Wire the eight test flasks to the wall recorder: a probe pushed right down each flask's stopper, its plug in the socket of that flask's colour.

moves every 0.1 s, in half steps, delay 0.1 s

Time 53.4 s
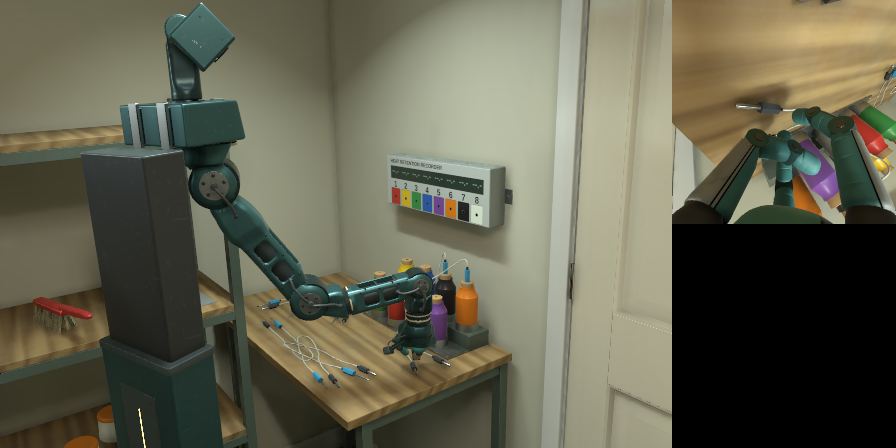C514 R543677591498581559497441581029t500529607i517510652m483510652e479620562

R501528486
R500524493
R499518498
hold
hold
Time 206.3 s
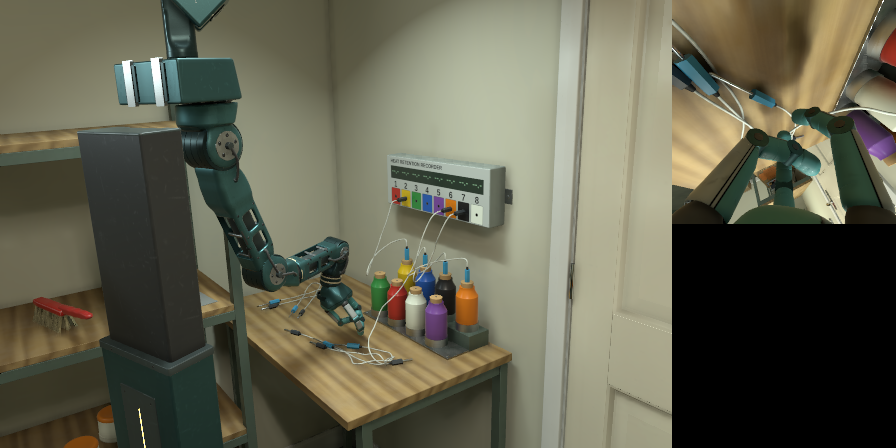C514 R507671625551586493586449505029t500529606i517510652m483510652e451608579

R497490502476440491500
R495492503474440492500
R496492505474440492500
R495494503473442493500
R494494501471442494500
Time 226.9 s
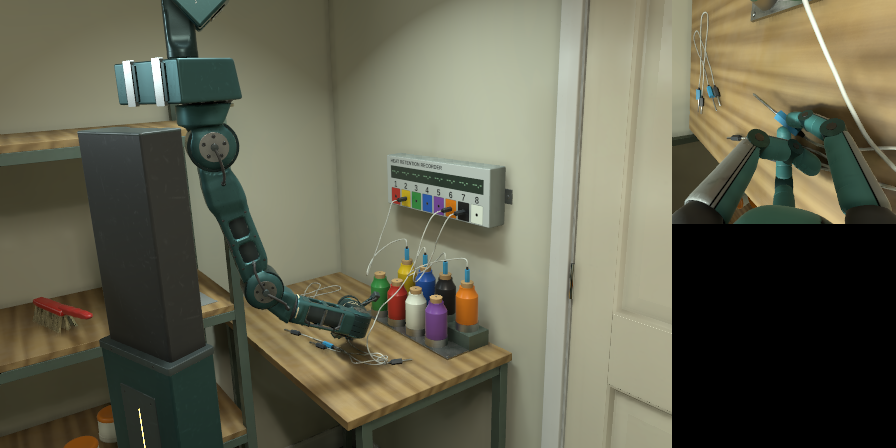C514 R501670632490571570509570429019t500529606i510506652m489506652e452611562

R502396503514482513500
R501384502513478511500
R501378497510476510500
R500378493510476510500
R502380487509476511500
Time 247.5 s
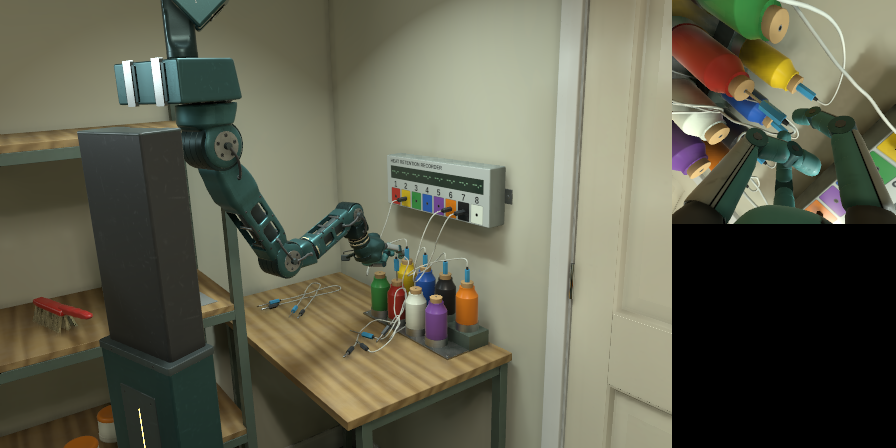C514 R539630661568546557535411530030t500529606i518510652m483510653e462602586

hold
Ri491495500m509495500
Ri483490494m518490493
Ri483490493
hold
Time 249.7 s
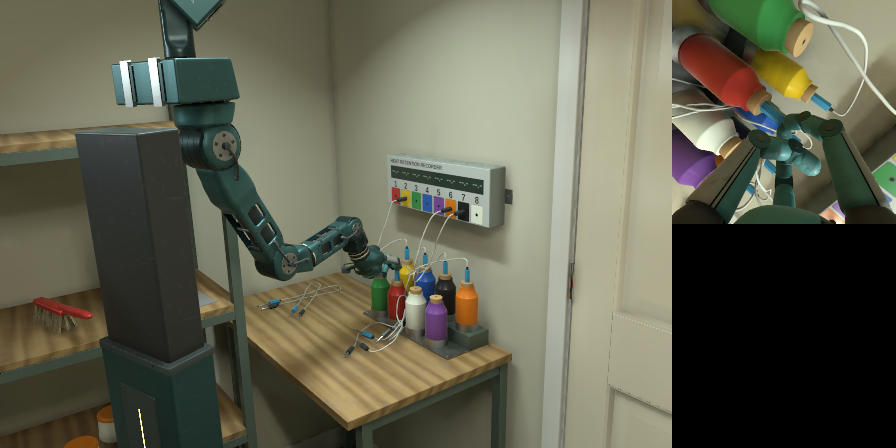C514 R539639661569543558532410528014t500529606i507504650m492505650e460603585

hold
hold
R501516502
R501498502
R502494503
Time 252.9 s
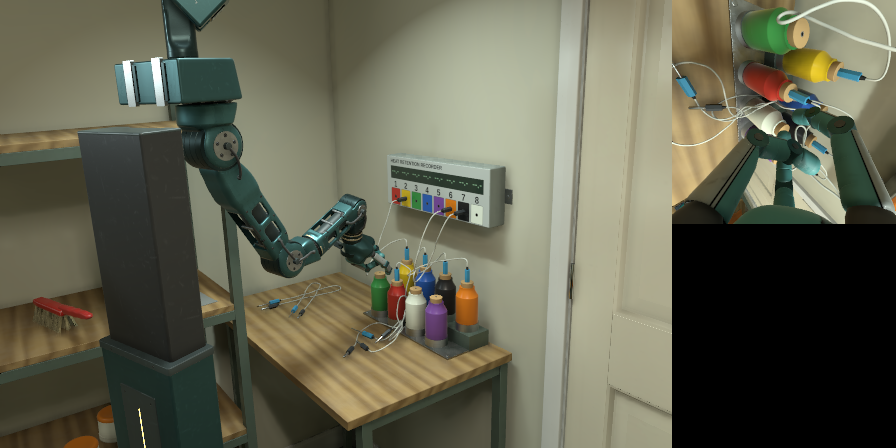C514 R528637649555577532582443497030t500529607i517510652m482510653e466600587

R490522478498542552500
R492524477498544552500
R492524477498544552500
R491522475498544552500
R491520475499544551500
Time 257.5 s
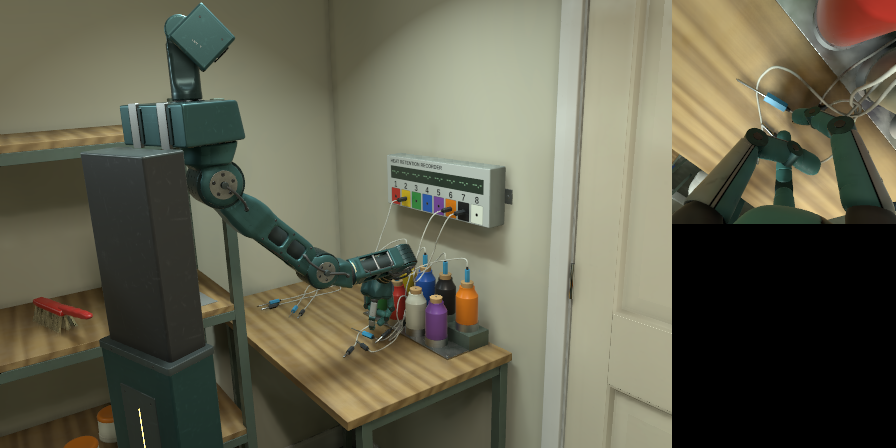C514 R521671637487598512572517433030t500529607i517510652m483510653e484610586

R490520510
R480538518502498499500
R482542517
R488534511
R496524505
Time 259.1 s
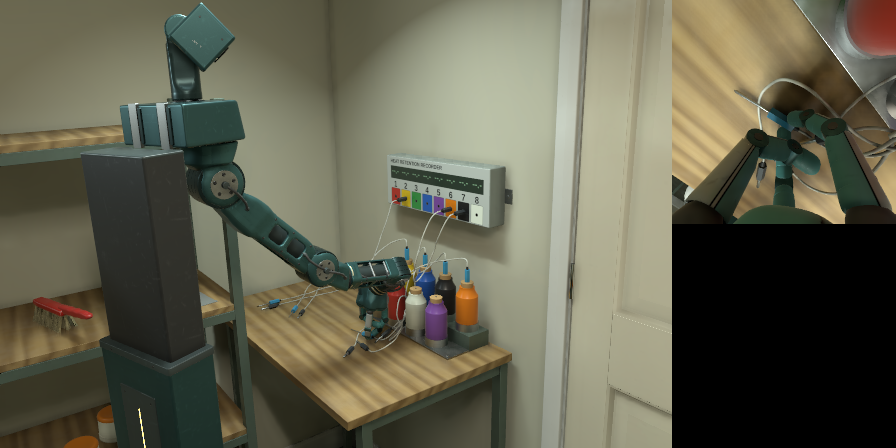C514 R517681641487598512573518434020t500529607i511507652m489506652e484609588

Rm520488486
Ri479488486
hold
hold
R500484500
R498464501501500502500
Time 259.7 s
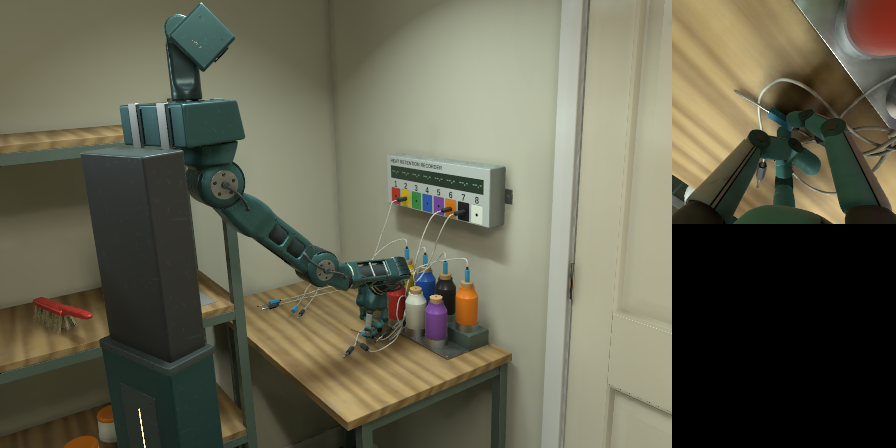C514 R517679641488598512573517434019t500529607i510506652m490506652e483610587

R489448501506502506500
R478436501512504514500
R463428503520506519500
R450426501526506522500
R439426498528502525500
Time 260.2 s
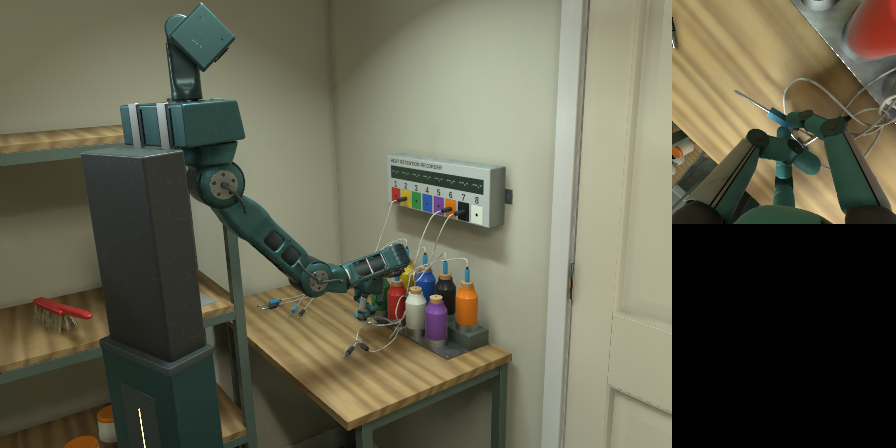C514 R509662642477594526567535435019t500529607i510506652m490506652e478616582

R440424495527500524500
R443420489528500521500
R448418481528500521500
R456416475525500520500
R463412471523500517500
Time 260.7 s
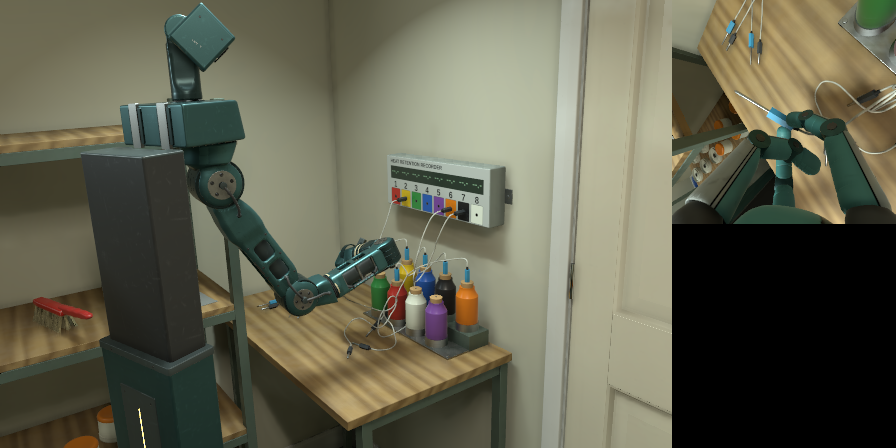C514 R494640639461579548558561447019t500529607i510506652m490506652e470623574

R470412464524500514500
R473412460523498512500
R475412457522496510500
R479412455521494509500
R481414451520492507500
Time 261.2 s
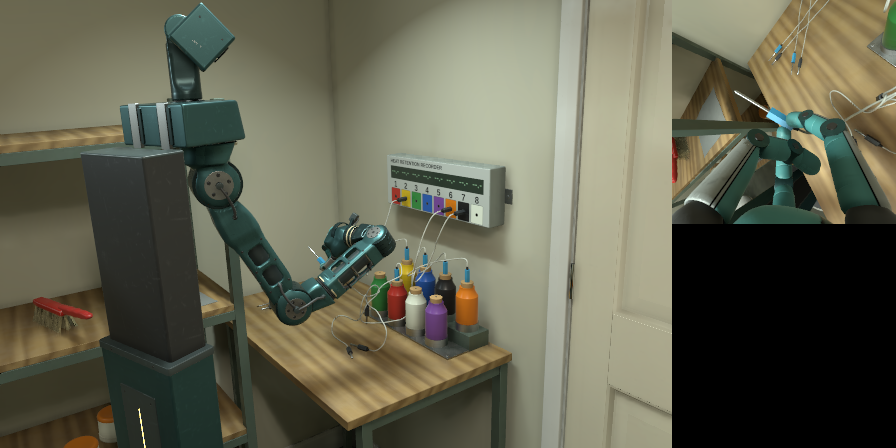C514 R487616628454563562553576462019t500529607i510506652m490506652e468625567

R484414452519490505500
R484414452521490504500
R485414453521490504500
R488412454521490504500
R491410457523488503500
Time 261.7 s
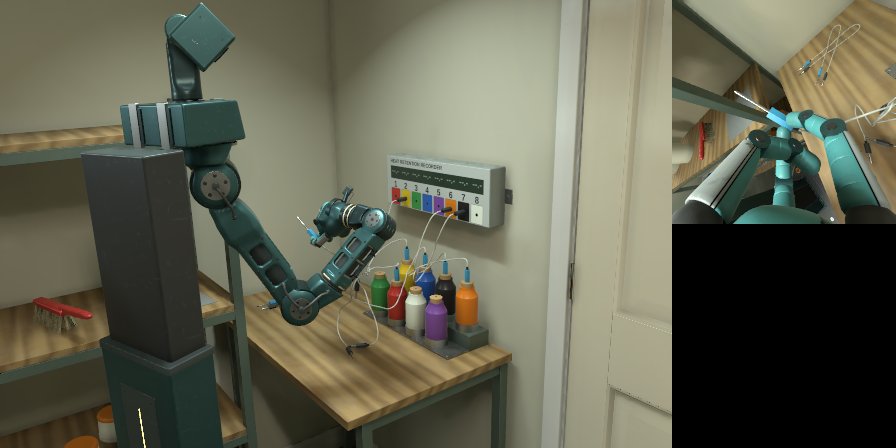C514 R482592615447550568553583481019t500529607i510506652m490506652e474622563

R492408458524488502500
R494408462524488502500
R495406464523486503500
R496406465523486503500
R496406465524486505500
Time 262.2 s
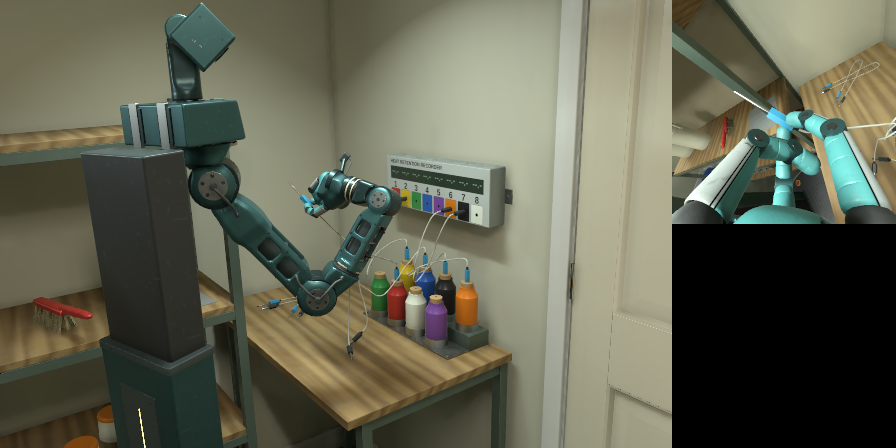C514 R481567605438534571553585506019t500529607i510506652m490506652e486615561

R497408467524488505500
R498414469523488503500
R498424473520490502500
R499438478515492503500
R499450482513494502500
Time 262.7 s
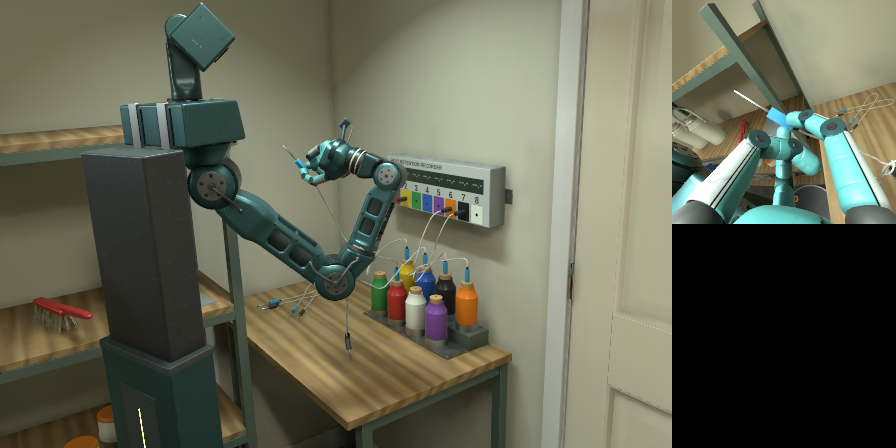C514 R480545597430519569549583526019t500529607i510506652m490506652e496606560

R498462488508494502500
R498474492506496503500
R500488496
hold
hold
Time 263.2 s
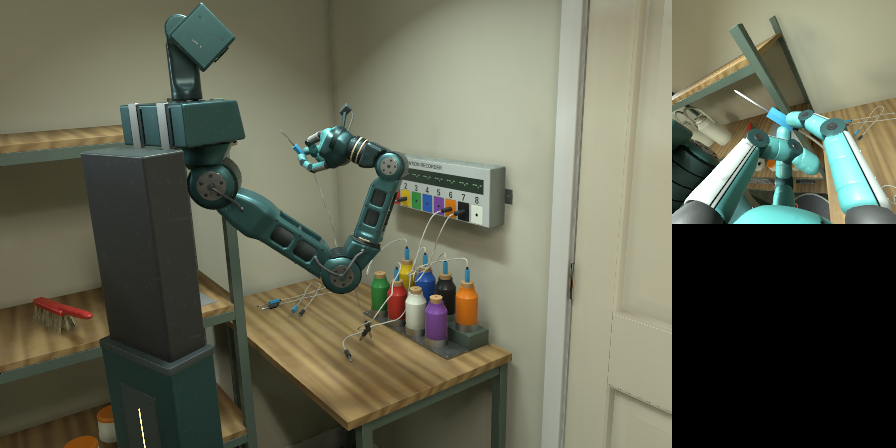C514 R480539595428515568547582532019t500529607i510506652m490506652e498603559

hold
hold
hold
hold
hold
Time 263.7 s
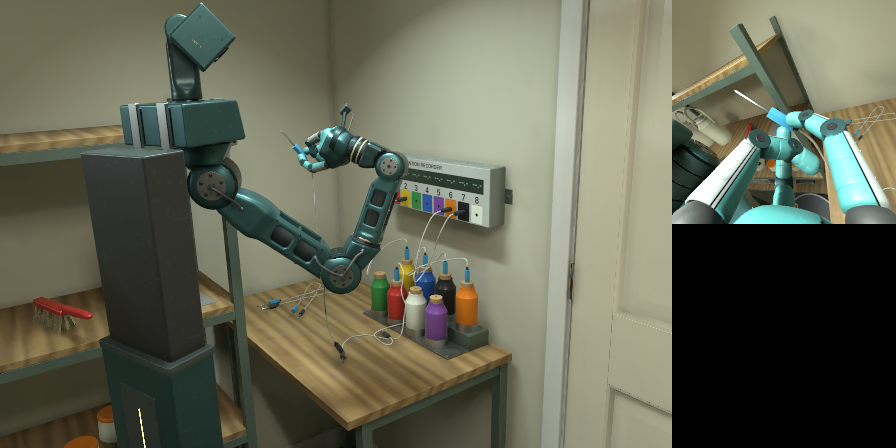C514 R480539595428515568547582532019t500529607i510506652m490506652e498603559

hold
hold
hold
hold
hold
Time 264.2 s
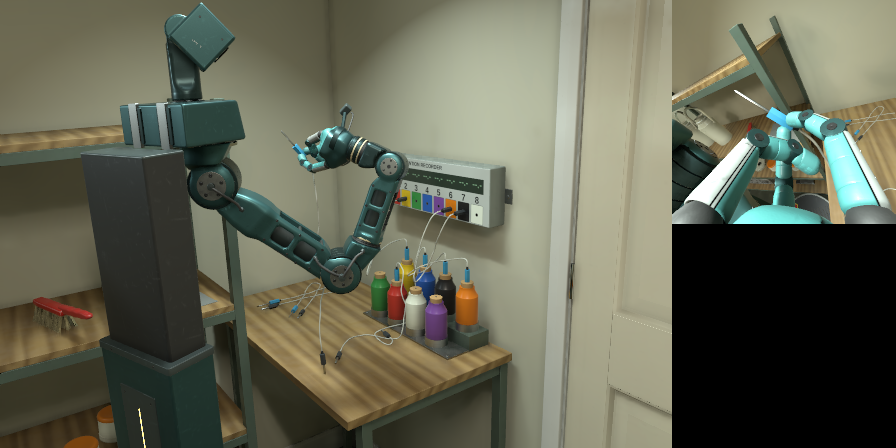C514 R480539595428515568547582532019t500529607i510506652m490506652e498603559

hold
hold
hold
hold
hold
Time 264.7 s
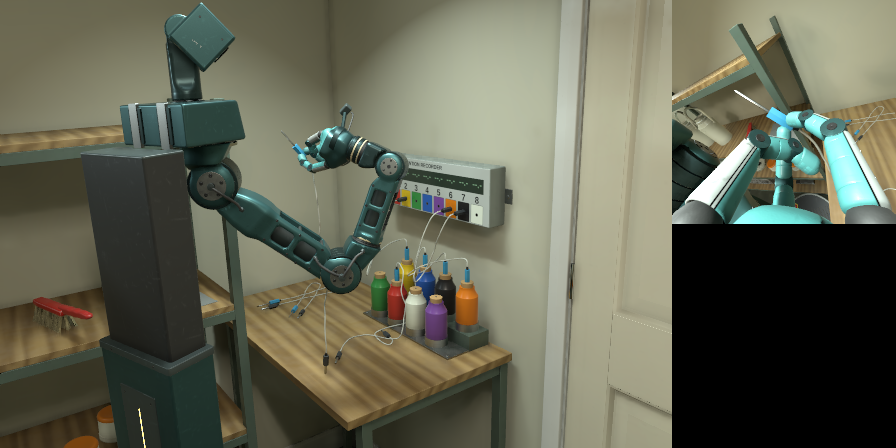C514 R480539595428515568547582532019t500529607i510506652m490506652e498603559

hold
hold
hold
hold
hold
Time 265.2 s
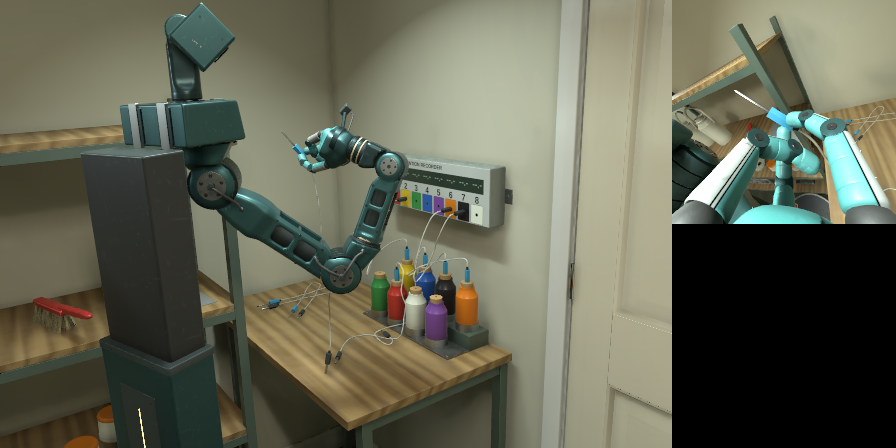C514 R480539595428515568547582532019t500529607i510506652m490506652e498603559

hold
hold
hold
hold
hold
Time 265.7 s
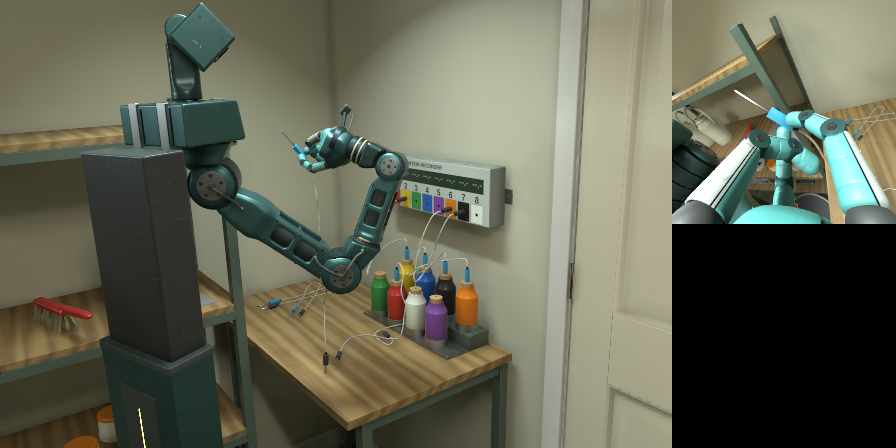C514 R480539595428515568547582532019t500529607i510506652m490506652e498603559

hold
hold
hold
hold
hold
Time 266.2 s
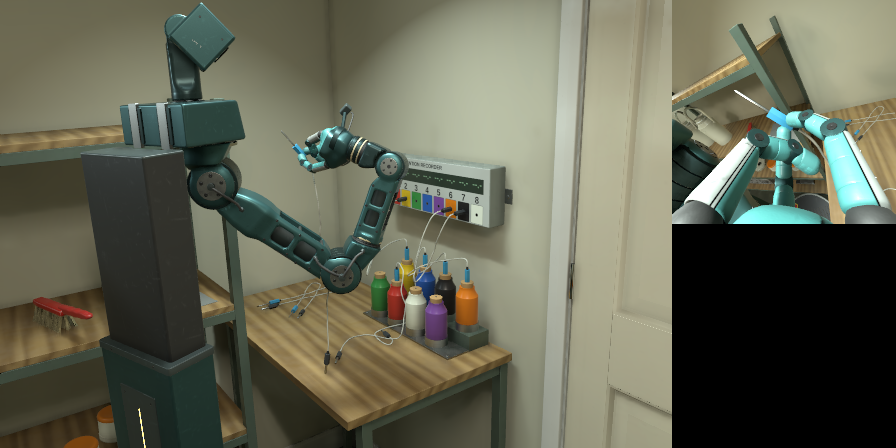C514 R480539595428515568547582532019t500529607i510506652m490506652e498603559

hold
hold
R494488510503502494500
R490476519508504486500
R485464530512506481500
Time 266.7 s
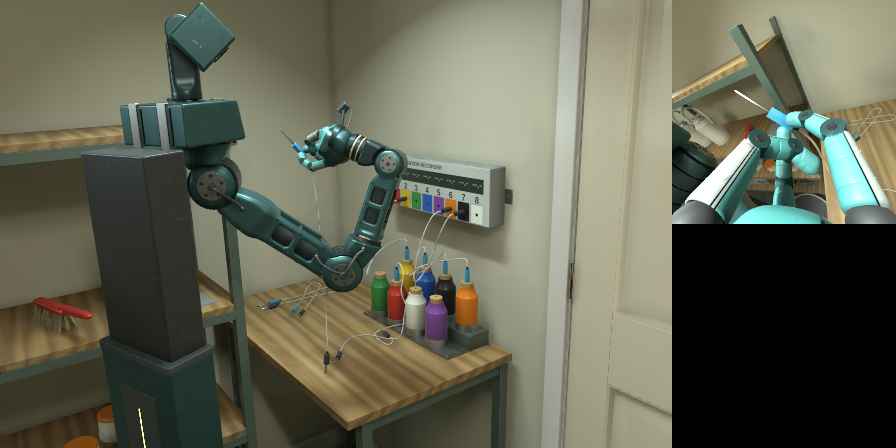C514 R479537597430517569552579533019t500529607i510506652m490506652e500601561

R481456539515508478500
R476450546519510473500
R472448551524512470500
R467452556527512471500
R464462558527512471500
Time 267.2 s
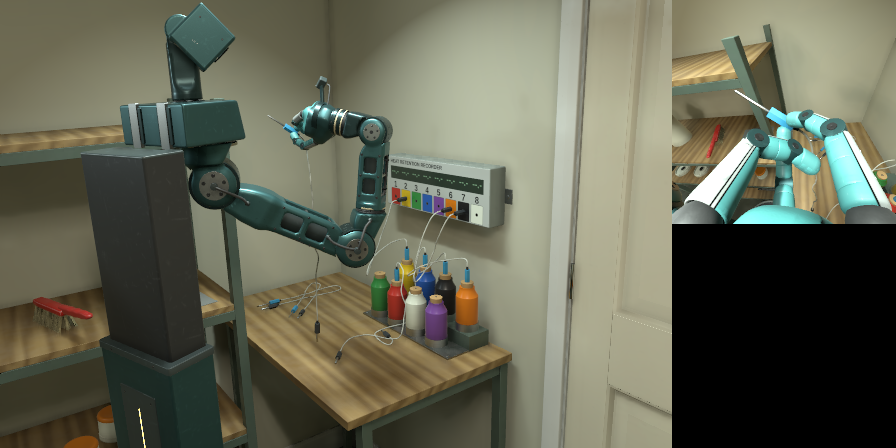C514 R473524610441519579572556540019t500529607i510506652m490506652e508588569

R459480561525510472500
R455498563522506474500
R455518563518502478500
R459534561514502480500
R461544557512502484500
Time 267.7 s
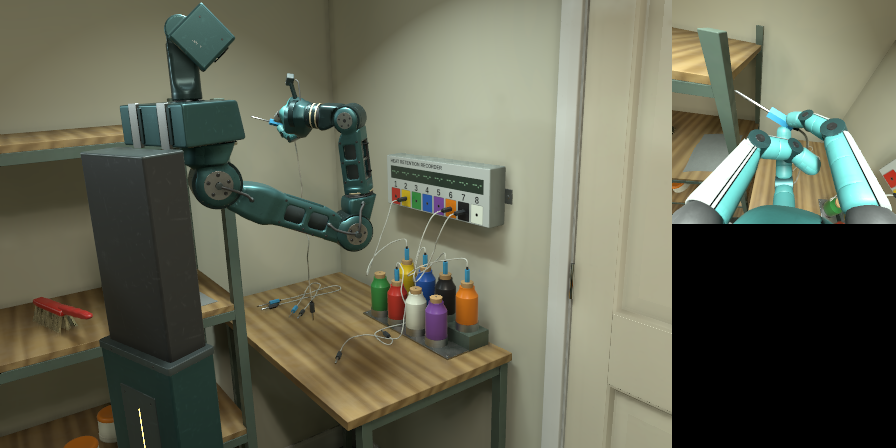C514 R462525627450516585584530544019t500529607i510506652m490506652e504587584

R466548554510504485500
R473552553507506484500
R480556553506510483500
R496554553509516479500
R512552553511522475500
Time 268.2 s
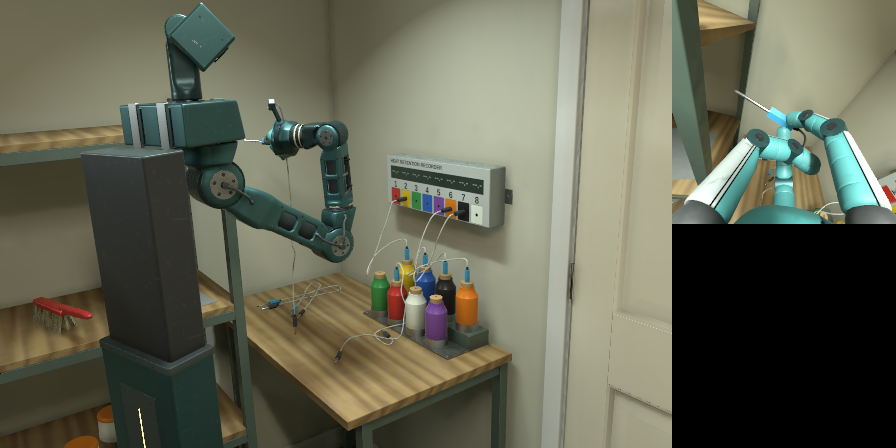C514 R456539642459516590591513539019t500529607i510506652m490506652e491598594

R529546550512526472500
R540542546511528471500
R547540542509530472500
R551540540506530471500
R552540539505528472500
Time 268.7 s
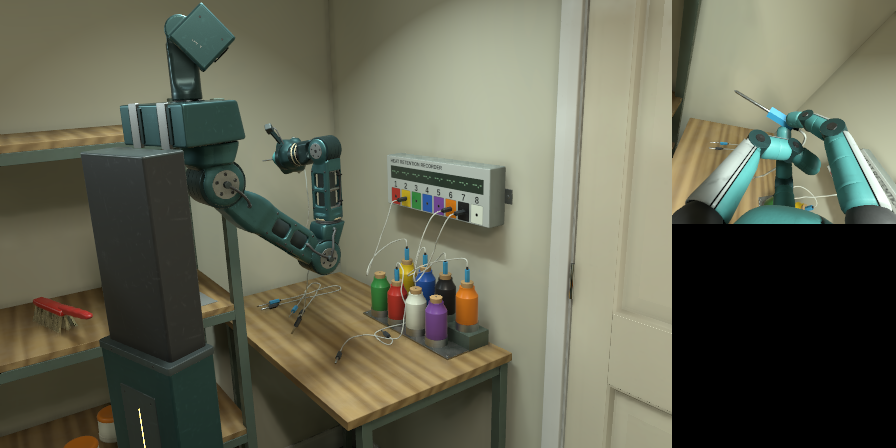C514 R467551654488514598598485514019t500529607i510506652m490506652e484605594

R552544539503526473500
R549550541498524473500
R544556541496524472500
R542564541496524472500
R541572539493522472500
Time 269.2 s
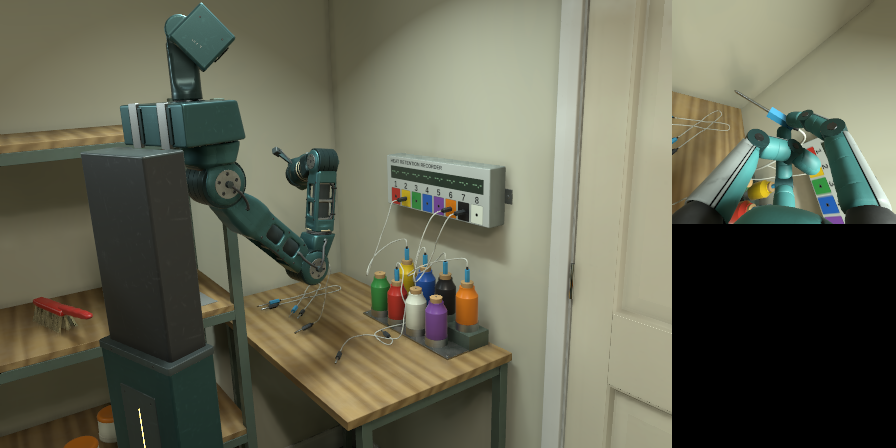C514 R481565665513515598592460493019t500529607i510506652m490506652e475612594

R540578537488522470500
R540582534486524467500
R542586529482524464500
R542588522479524464500
R543586515477524465500
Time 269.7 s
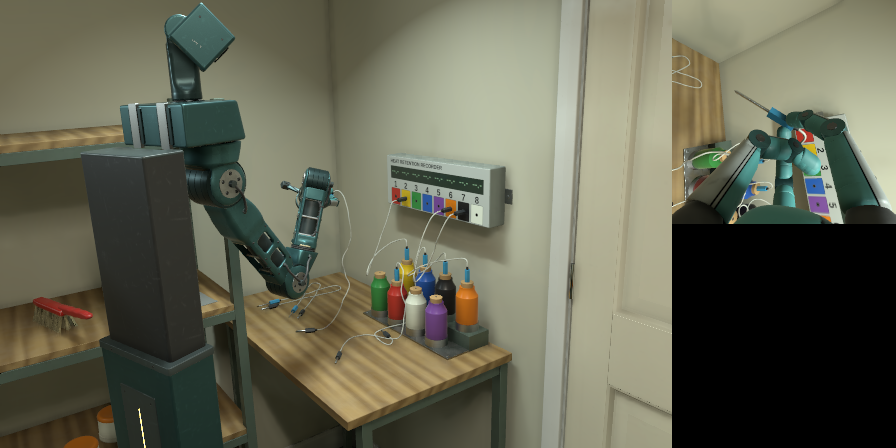C514 R493588673538521590572433484019t500529607i510506652m490506652e462620592

R544586509476524463500
R548582503474524462500
R550580499472522459500
R552576498471520457500
R552572498470520455500
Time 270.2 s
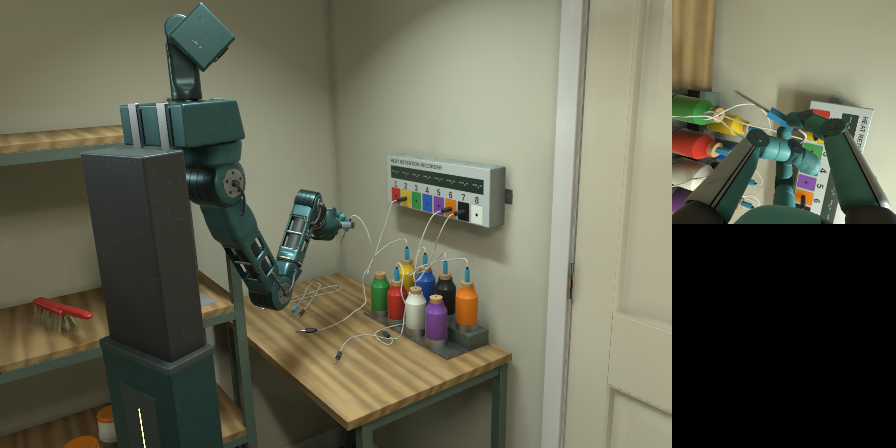C514 R507610674563523574540409493019t500529607i510506652m490506652e452625588

R551562501469518451500
R551552505470514452500
R555536519480508470500
R556526530
R545526527
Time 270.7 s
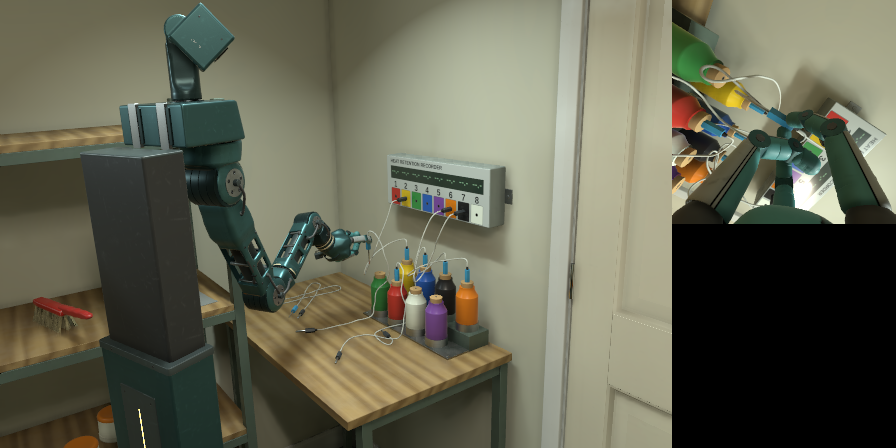C514 R521623677576515564510401511019t500529607i510506652m490506652e451625589

R528528516
R510518506
hold
hold
R500500500
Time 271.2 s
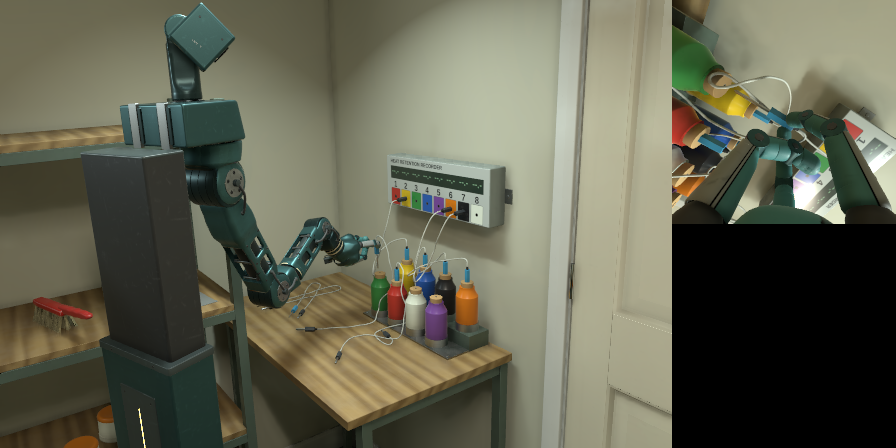C514 R525627679576515564511401510019t500529607i510506652m490506652e453624590

hold
hold
hold
hold
R500488500498500504500
R500478500495500507500
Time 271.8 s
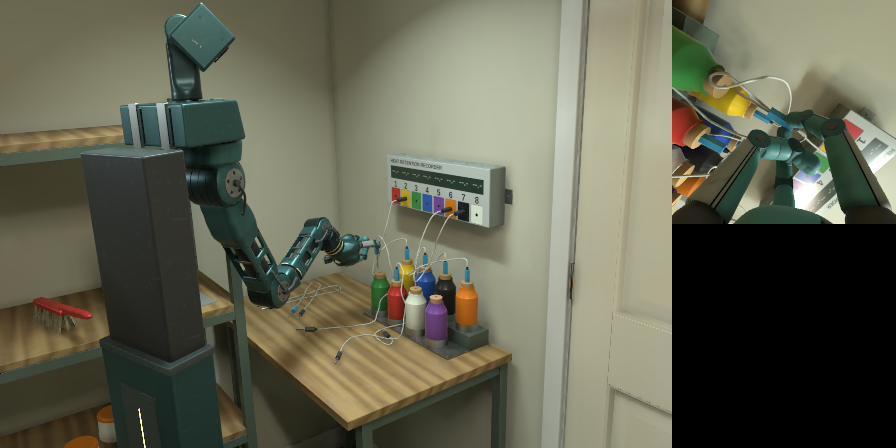C514 R525627679576516564511401511019t500529607i510506652m490506652e453623591

R502482499
hold
hold
R498500501
hold
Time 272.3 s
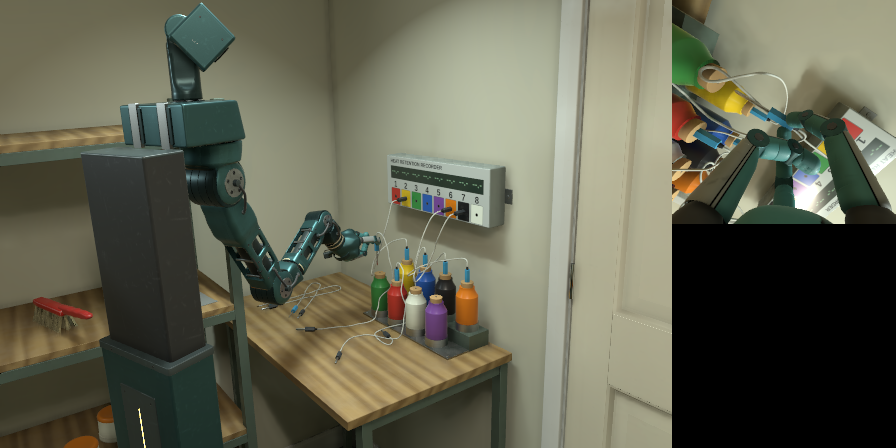C514 R525624679575519563514402513019t500529607i510506652m490506652e454622592

hold
hold
R504504486498500501500
R504508475
R504508479
R502502492
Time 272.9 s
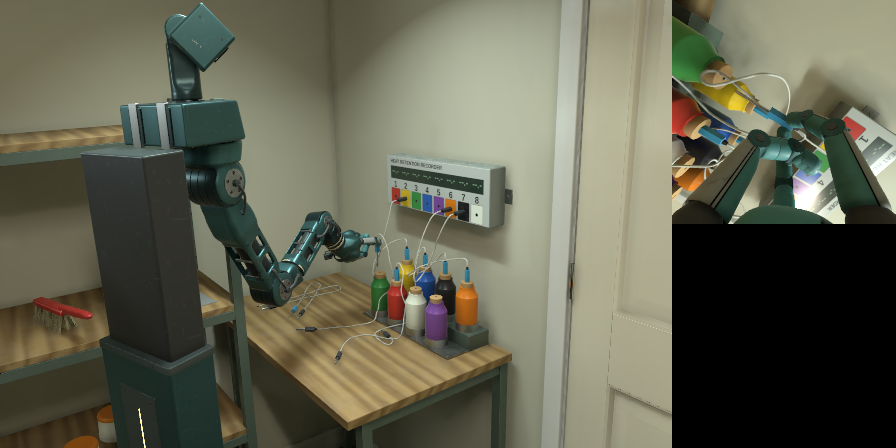C514 R525625676575520563515402513019t500529607i510506652m490506652e454624590

hold
hold
hold
hold
hold
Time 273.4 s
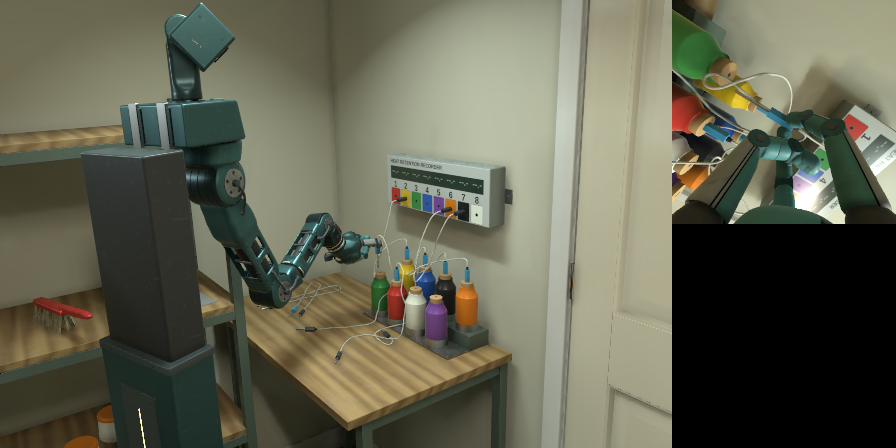C514 R526625675575520563515402513019t500529607i510506652m490506652e454624590

hold
R501502502
R500506504
R500508507
R498508508
R498508508
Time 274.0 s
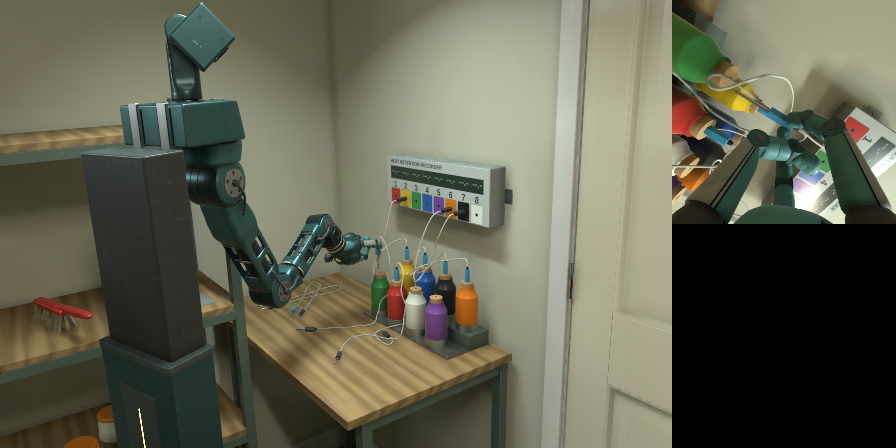C514 R526627677575520563515402513019t500529607i510506652m490506652e454624590

R500508507
R500508507
R498508508
R501508506
R505506504
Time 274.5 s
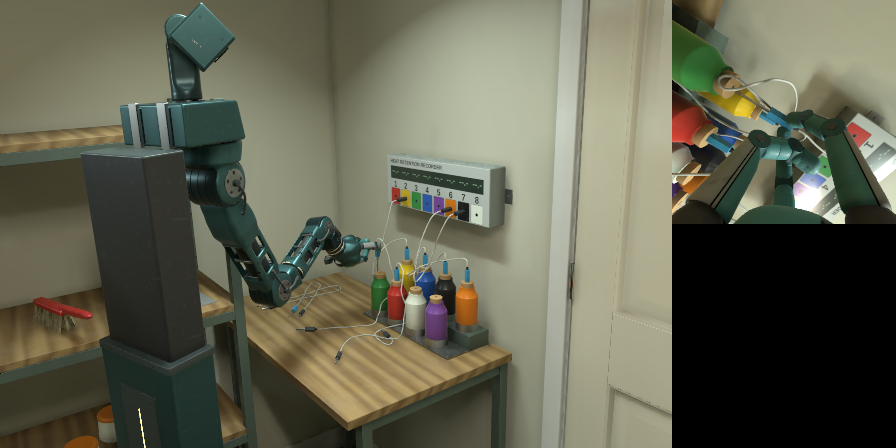C514 R526629678575520563515402513019t500529607i510506652m490506652e454623591

R508506502
R508508502
R507508500
R504510500
R502510499
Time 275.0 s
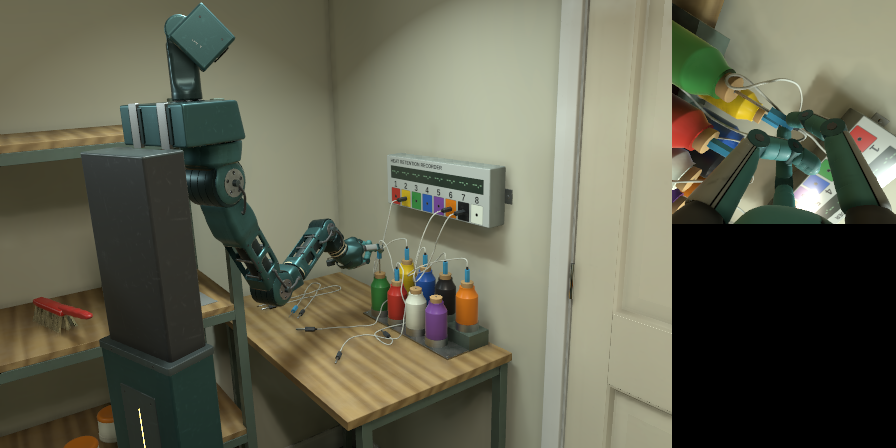C514 R527631679575520563515402513019t500529607i510506652m490506652e454623591

R500512500
R500512500
R500512500
R499512498
R497512499
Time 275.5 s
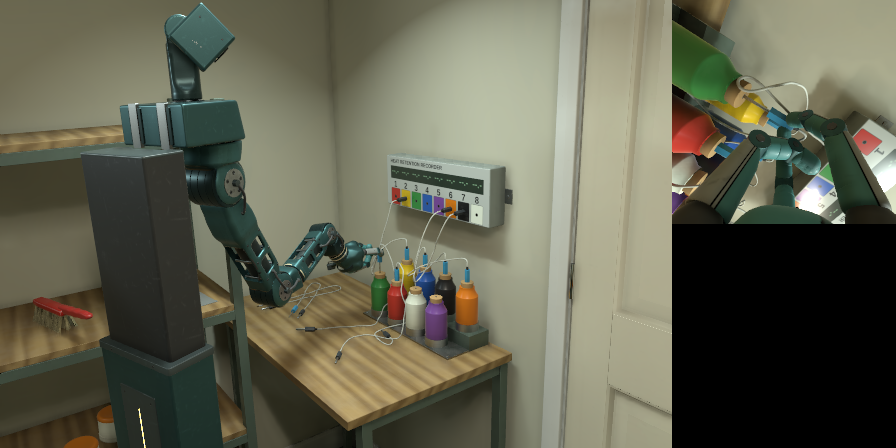C514 R527634679575520563515402513019t500529607i510506652m490506652e454623590

R498512501
R500508500
hold
hold
hold
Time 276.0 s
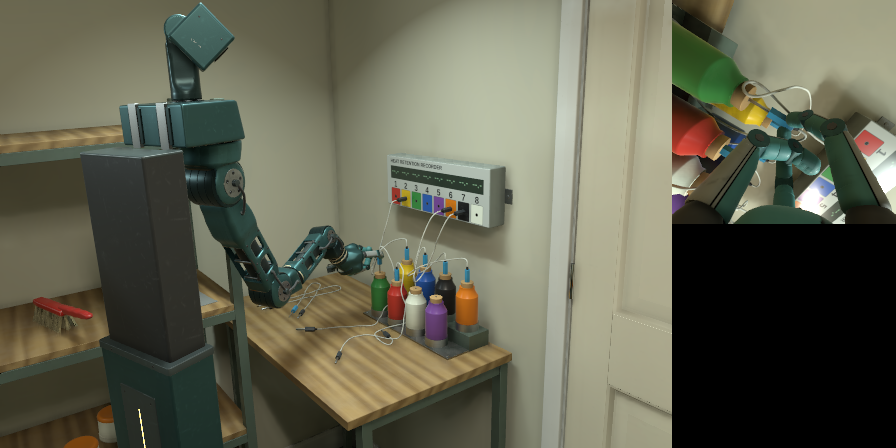C514 R527635679575519563514402513019t500529607i510506652m490506652e454624590

Ri510506500m490506500
Ri511506499m489506499
R500504500i511506498m489506498
Rt500500499i507504500m493504500
Ri500500502m500500502
Ri497498502m503498502
